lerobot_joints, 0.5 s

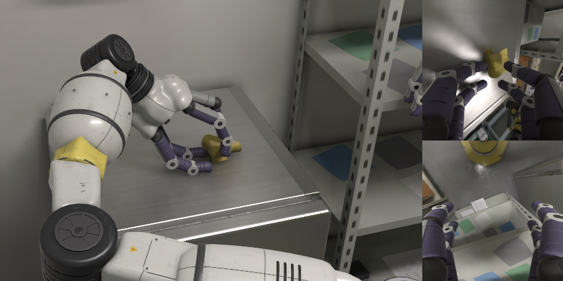R joints 133 14 -93 87 128 -98 -5, 571 0 1031, 0 0 -100, 17 99 0, 202, tips 29 -117 235, 29 116 235, -29 116 235, -29 -116 235. L joints 124 77 -107 88 -43 89 -69, 643 564 888, 5 -67 -74, 7 -74 67, 43, tips 30 41 234, 29 -27 232, -29 -28 235, -29 28 235. Torso joints 345. Camera -634 766 1768, 82 -13 -55, -14 -99 3
{"right_j1.pos": 132.6, "right_j2.pos": 13.6, "right_j3.pos": -93.2, "right_j4.pos": 87.0, "right_j5.pos": 128.2, "right_j6.pos": -97.9, "right_j7.pos": -5.3, "right_grip.pos": 100, "right_thumb_x.pos": 29.5, "right_thumb_y.pos": -116.6, "right_thumb_z.pos": 234.7, "right_index_x.pos": 29.5, "right_index_y.pos": 116.4, "right_index_z.pos": 234.7, "right_middle_x.pos": -29.5, "right_middle_y.pos": 116.4, "right_middle_z.pos": 234.7, "right_ring_x.pos": -29.5, "right_ring_y.pos": -116.4, "right_ring_z.pos": 234.7, "left_j1.pos": 123.7, "left_j2.pos": 76.6, "left_j3.pos": -107.2, "left_j4.pos": 88.3, "left_j5.pos": -43.3, "left_j6.pos": 89.4, "left_j7.pos": -68.8, "left_grip.pos": 21, "left_thumb_x.pos": 29.8, "left_thumb_y.pos": 41.1, "left_thumb_z.pos": 234.2, "left_index_x.pos": 29.5, "left_index_y.pos": -27.0, "left_index_z.pos": 232.4, "left_middle_x.pos": -29.5, "left_middle_y.pos": -27.6, "left_middle_z.pos": 235.1, "left_ring_x.pos": -29.5, "left_ring_y.pos": 28.3, "left_ring_z.pos": 235.2, "t1.pos": 344.7}

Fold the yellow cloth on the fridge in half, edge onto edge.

{"right_j1.pos": 132.5, "right_j2.pos": 13.4, "right_j3.pos": -93.3, "right_j4.pos": 86.8, "right_j5.pos": 128.2, "right_j6.pos": -97.9, "right_j7.pos": -5.4, "right_grip.pos": 100, "right_thumb_x.pos": 29.5, "right_thumb_y.pos": -116.6, "right_thumb_z.pos": 234.7, "right_index_x.pos": 29.5, "right_index_y.pos": 116.3, "right_index_z.pos": 234.7, "right_middle_x.pos": -29.5, "right_middle_y.pos": 116.3, "right_middle_z.pos": 234.7, "right_ring_x.pos": -29.5, "right_ring_y.pos": -116.3, "right_ring_z.pos": 234.7, "left_j1.pos": 125.5, "left_j2.pos": 76.7, "left_j3.pos": -109.0, "left_j4.pos": 85.6, "left_j5.pos": -43.0, "left_j6.pos": 91.7, "left_j7.pos": -70.5, "left_grip.pos": 59, "left_thumb_x.pos": 29.8, "left_thumb_y.pos": 63.1, "left_thumb_z.pos": 234.2, "left_index_x.pos": 29.5, "left_index_y.pos": -83.0, "left_index_z.pos": 232.9, "left_middle_x.pos": -29.5, "left_middle_y.pos": -77.6, "left_middle_z.pos": 232.8, "left_ring_x.pos": -29.5, "left_ring_y.pos": 63.3, "left_ring_z.pos": 234.2, "t1.pos": 345.2}
